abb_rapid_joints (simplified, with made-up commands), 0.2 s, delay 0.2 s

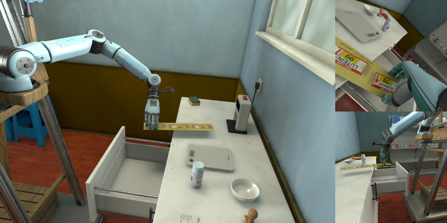R joints -72 83 -58 85 -147 -55 -83, 724 213 294, 0 -2 -100, 18 -98 2, 61, tips 14 9 124, 21 83 125, 5 87 125, -12 79 122, -28 81 109. Torso joints 784. Camera 913 -879 925, -10 89 -44, 99 14 6
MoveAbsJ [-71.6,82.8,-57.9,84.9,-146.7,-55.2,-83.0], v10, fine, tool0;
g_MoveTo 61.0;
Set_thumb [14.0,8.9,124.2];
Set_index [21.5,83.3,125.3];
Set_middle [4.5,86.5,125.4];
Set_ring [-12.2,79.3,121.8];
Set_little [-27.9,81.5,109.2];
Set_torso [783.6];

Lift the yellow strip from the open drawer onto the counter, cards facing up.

MoveAbsJ [-67.1,80.1,-53.2,86.0,-150.9,-31.6,-107.2], v200, fine, tool0;
g_MoveTo 46.4;
Set_thumb [15.7,28.0,122.2];
Set_index [21.2,73.9,124.5];
Set_middle [4.4,80.4,124.8];
Set_ring [-12.3,79.9,121.7];
Set_little [-27.9,82.2,109.4];
